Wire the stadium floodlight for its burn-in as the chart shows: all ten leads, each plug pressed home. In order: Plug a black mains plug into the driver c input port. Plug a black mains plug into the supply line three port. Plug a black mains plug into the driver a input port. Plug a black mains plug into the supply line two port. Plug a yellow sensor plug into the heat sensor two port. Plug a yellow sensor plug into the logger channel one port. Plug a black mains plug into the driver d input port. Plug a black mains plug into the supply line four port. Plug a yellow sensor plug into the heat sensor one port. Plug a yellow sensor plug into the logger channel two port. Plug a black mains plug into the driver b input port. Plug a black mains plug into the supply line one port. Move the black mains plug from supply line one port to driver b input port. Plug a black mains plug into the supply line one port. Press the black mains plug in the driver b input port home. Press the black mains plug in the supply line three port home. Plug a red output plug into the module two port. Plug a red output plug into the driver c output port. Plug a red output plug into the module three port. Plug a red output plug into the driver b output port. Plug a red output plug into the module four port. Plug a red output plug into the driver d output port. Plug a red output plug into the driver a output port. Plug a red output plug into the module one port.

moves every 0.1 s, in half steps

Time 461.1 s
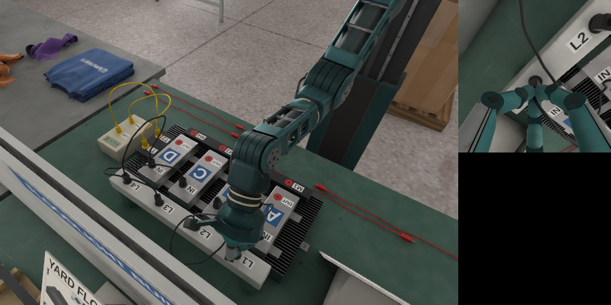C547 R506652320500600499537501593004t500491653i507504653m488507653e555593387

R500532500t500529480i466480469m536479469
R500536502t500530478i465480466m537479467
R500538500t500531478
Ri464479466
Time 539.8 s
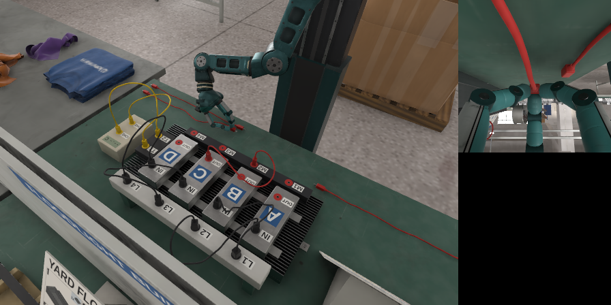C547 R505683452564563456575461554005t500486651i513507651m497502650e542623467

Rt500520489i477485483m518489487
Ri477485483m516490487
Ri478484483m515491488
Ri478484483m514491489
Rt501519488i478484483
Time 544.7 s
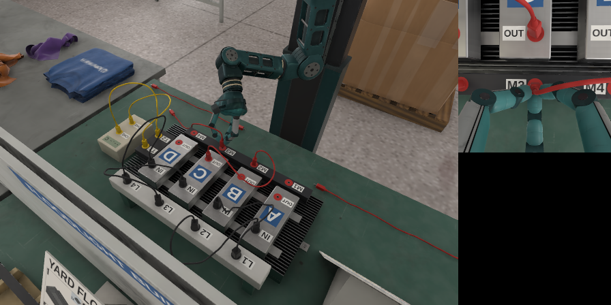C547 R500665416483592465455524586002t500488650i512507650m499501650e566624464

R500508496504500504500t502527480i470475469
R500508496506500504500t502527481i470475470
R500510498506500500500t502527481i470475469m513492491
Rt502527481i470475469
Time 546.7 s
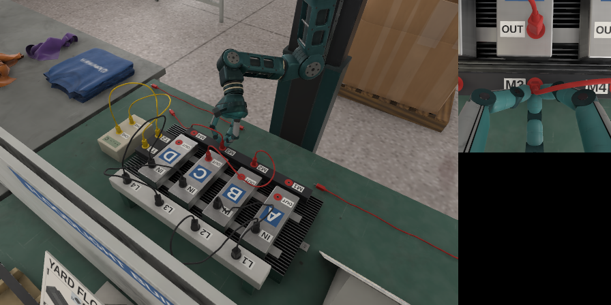C547 R500667416482593469455520587001t500487650i512507650m500500648e566624464

R498496498
hold
hold
R498504498
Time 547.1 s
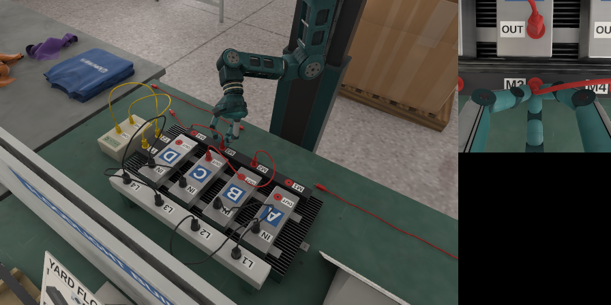C547 R500667416482593469455520587001t500487650i512507650m500500648e566624464

R498512496t500519489i475485482m519489483
R498510498t500507497i491494495m507496495
R498506498t500499500i500500501m499500500
R496504498t500499500i501501500m498501500
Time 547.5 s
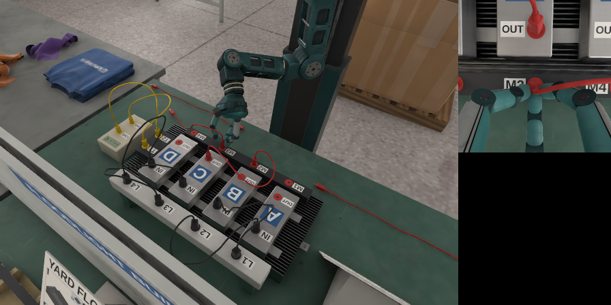C547 R500667416481593468455520587003t500486651i513507651m500500648e567624464

Rt500499500i501501500
Rt500498499i501501499m498501500
Rt500497500i503502500m497502501
Rt500500499i501500499m499501500
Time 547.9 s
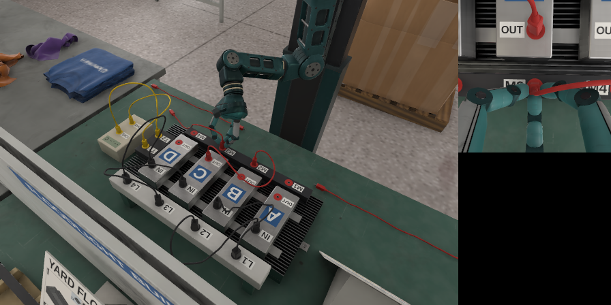C547 R500668416482593469455520587008t500483650i515509650m497502648e566624464

Rt500494501i505503501m490506502
Rt500493501m485508503
Rt500492502i504502502m486508504
R502500500t500497501m490506502
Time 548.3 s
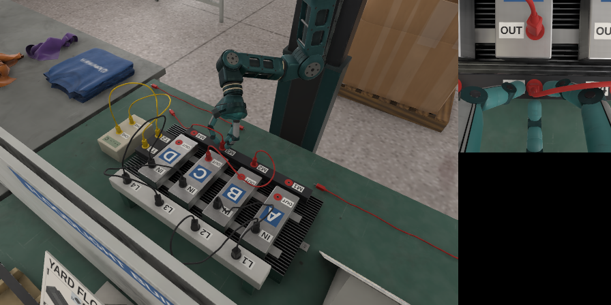C547 R500668415482593469455520587025t500476651i519511651m485509651e566624464

Rt500500501i501501501m495503501
hold
hold
hold
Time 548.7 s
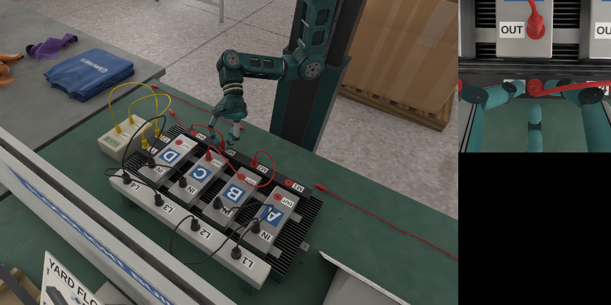C547 R500668416482593469455520587030t500476652i520512652m480511652e566624464

R513478521t500504500i498499500m502499500
R528452541t500507497i491495496m508495496
R532424551498504504500t500502500i499499500m501500500
R526408551500510506500t500505498i493496497m506496497
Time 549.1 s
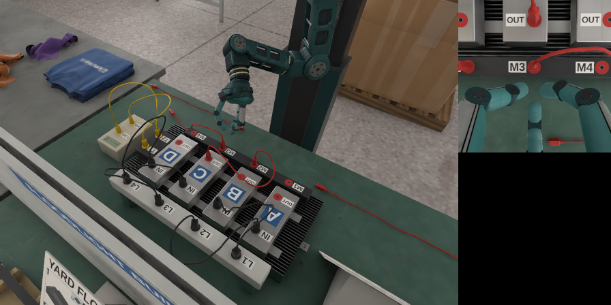C547 R505656424479592468456521588021t500481651i516509651m484509650e571623464

R502410562506526510500t500513494i484491491m516491491
R475428575516542513500t500501500i499499500m500500501
R450468590524554513500t500506498i492496497m507496497
R436508598528558511500t500491505i511506506m490506506
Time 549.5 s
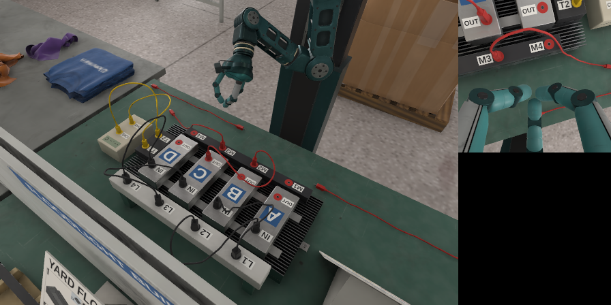C547 R498645440464593487484507598005t500488649i508505648m491505648e574623461

R428534599530558513500
R424546597529556517500
R420550595531552521500
R420552593533548527500t500499500
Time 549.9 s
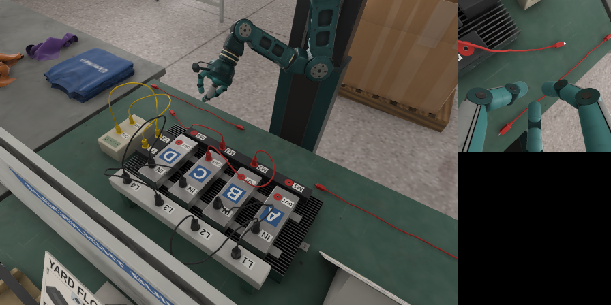C547 R482654461455587521522488597023t500480653i517510652m483510652e574623461

R423552585533544531500
R431556577533540533500
R443566566535530531500
R456578552537520525500
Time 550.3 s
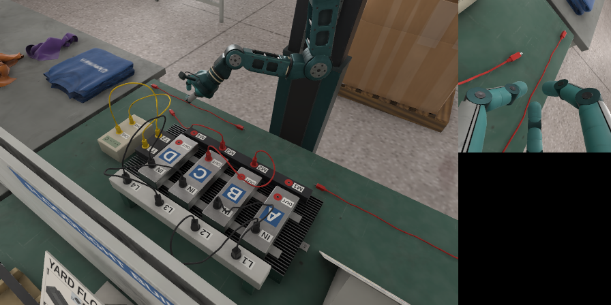C547 R468667477448568552549475583024t500480653i518510652m483510652e573623462

R467588527537506513500
R470588505536496501500
R454568490526492497500
R435542483
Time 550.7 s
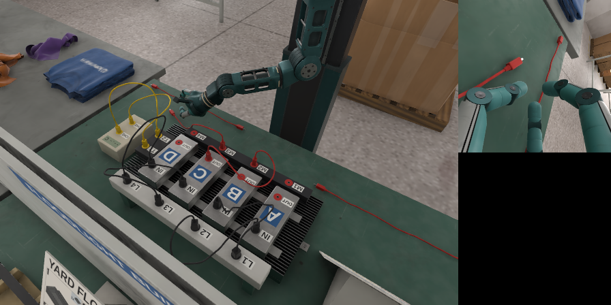C547 R461681479446555564550459577024t500480653i518510652m483510652e564624463

R433524483502498498500
R447514486
R472506491
R492502496
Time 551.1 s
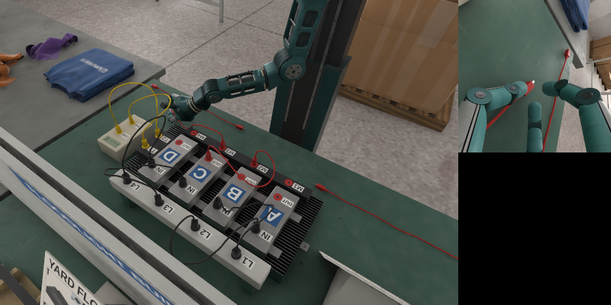C547 R450684476446554565549458576024t500480653i518510652m483510652e552624461

hold
hold
R494516510498498500500
R487532518496498498500
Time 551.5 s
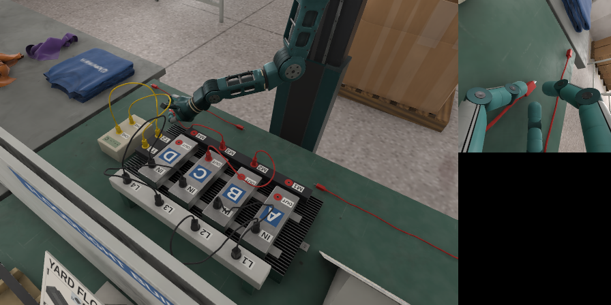C547 R450687477446555563548459577024t500480653i518510652m483510652e551624461

R485536521
R487528516496498498500
R494516510
R502510504498500498500t500501501i498499500m501499501
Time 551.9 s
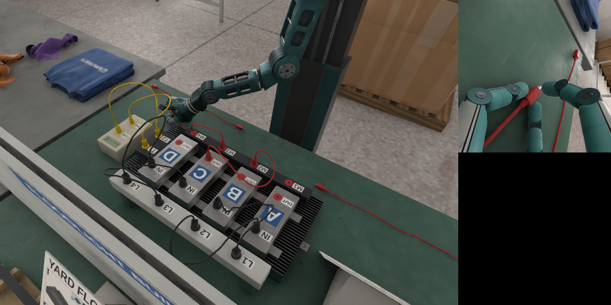C547 R447690479445557562547460578021t500482652i518510652m484509651e547624461

Rt500503501i496497500m502499501
Rm503498501
Rt500504500i495497500m503498500
Rt500499500i495497500m499501500
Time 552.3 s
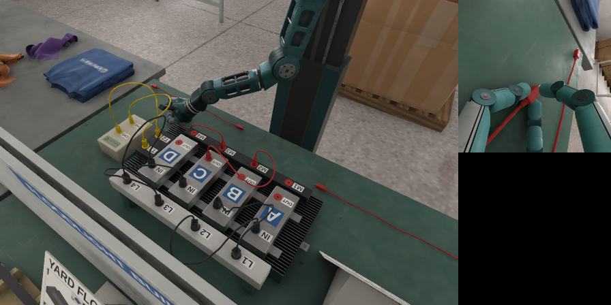C547 R447690480446557562547460578015t500485652i514508653m486508652e547624461

hold
Ri495497500
R502508502i495497500
Ri495497500
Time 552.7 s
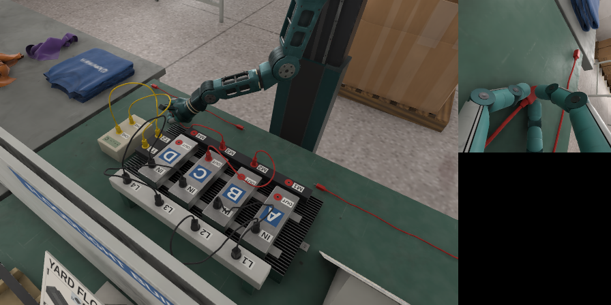C547 R447690480446557562547460578010t500484652i507504653m486508651e547624461

Ri498499499
Rt500503499i496497497m503498499
Rt500506498i492496494m507496497
Rt500508497i491495494m509495496
R504500498i493496495
R506492496
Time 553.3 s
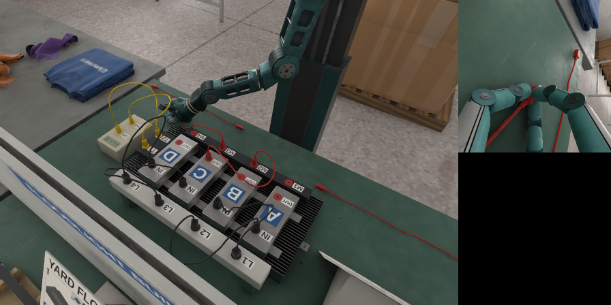C547 R447691480446557562547460578006t500486652i504503651m487507651e547624461

R510482490m509495495
R513472484t500504498i499499500m506496497
R515468483
R515470485m506496497
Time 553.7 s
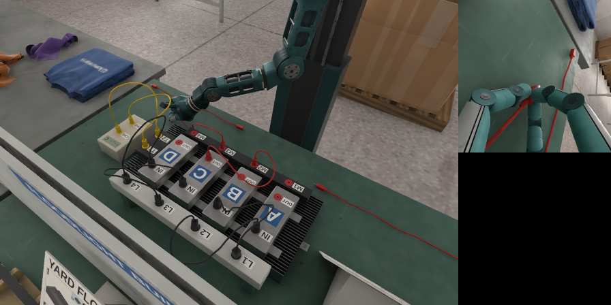C547 R450686477446557562547459578006t500486652i503502650m487508651e551624461

R508482490
R502494496
hold
hold
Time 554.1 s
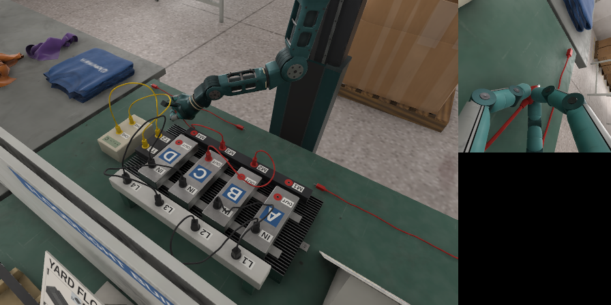C547 R451683476446557562547459578006t500486652i503502650m487508651e553624461

Ri499500500m506495497
Rt500507497i497499499m508494495
Rt500513493i489494493m516489489
Rt500519488i482490486m524485482
